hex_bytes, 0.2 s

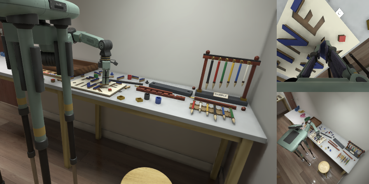R -203 377 1145, 0 100 0, 34 0 -94, 12. Base. Camera 1243, 3 36 93, 100 -8 0

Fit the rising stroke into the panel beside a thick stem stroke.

80B80F83A800800800FFF800800800
